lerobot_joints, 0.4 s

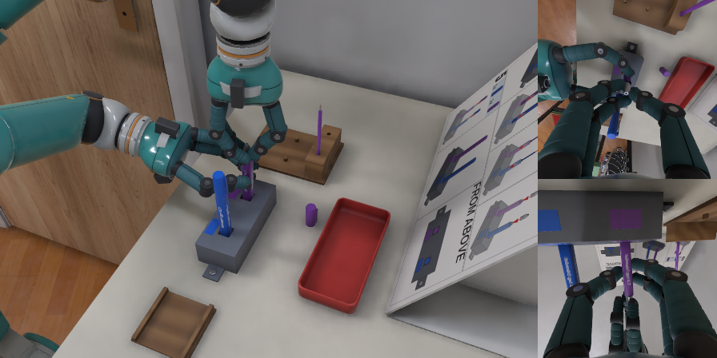R joints 143 -18 -107 63 46 -83 31, 496 313 81, 96 12 -25, -12 99 0, 7, tips 0 -13 145, 12 12 146, -12 12 146. L joints 142 85 -106 98 -65 88 49, 506 310 134, -2 -3 -100, 98 20 -3, 0, tips 0 9 145, 12 -11 147, -12 -1 144. Torso joints 380. Camera 756 -166 638, -29 63 -72, 92 39 -3
{"right_j1.pos": 142.9, "right_j2.pos": -17.6, "right_j3.pos": -106.8, "right_j4.pos": 63.0, "right_j5.pos": 46.4, "right_j6.pos": -83.0, "right_j7.pos": 30.9, "right_grip.pos": 6, "right_thumb_x.pos": 0.0, "right_thumb_y.pos": -12.9, "right_thumb_z.pos": 144.9, "right_index_x.pos": 11.5, "right_index_y.pos": 11.8, "right_index_z.pos": 146.1, "right_middle_x.pos": -11.5, "right_middle_y.pos": 11.5, "right_middle_z.pos": 146.0, "left_j1.pos": 142.2, "left_j2.pos": 85.4, "left_j3.pos": -106.3, "left_j4.pos": 97.8, "left_j5.pos": -64.7, "left_j6.pos": 87.6, "left_j7.pos": 48.6, "left_grip.pos": 0, "left_thumb_x.pos": 0.0, "left_thumb_y.pos": 9.2, "left_thumb_z.pos": 144.7, "left_index_x.pos": 11.5, "left_index_y.pos": -10.9, "left_index_z.pos": 146.8, "left_middle_x.pos": -11.5, "left_middle_y.pos": -0.5, "left_middle_z.pos": 143.6, "t1.pos": 379.9}

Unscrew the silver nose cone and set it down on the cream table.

{"right_j1.pos": 142.6, "right_j2.pos": -17.7, "right_j3.pos": -107.1, "right_j4.pos": 62.0, "right_j5.pos": 46.2, "right_j6.pos": -82.2, "right_j7.pos": 30.6, "right_grip.pos": 0, "right_thumb_x.pos": 0.0, "right_thumb_y.pos": 3.2, "right_thumb_z.pos": 137.7, "right_index_x.pos": 11.5, "right_index_y.pos": 4.8, "right_index_z.pos": 144.1, "right_middle_x.pos": -11.5, "right_middle_y.pos": -1.4, "right_middle_z.pos": 140.3, "left_j1.pos": 145.6, "left_j2.pos": 84.6, "left_j3.pos": -111.8, "left_j4.pos": 96.6, "left_j5.pos": -63.3, "left_j6.pos": 85.7, "left_j7.pos": 98.3, "left_grip.pos": 0, "left_thumb_x.pos": 0.0, "left_thumb_y.pos": 0.6, "left_thumb_z.pos": 140.8, "left_index_x.pos": 11.5, "left_index_y.pos": 0.0, "left_index_z.pos": 142.6, "left_middle_x.pos": -11.5, "left_middle_y.pos": 1.8, "left_middle_z.pos": 142.4, "t1.pos": 380.1}
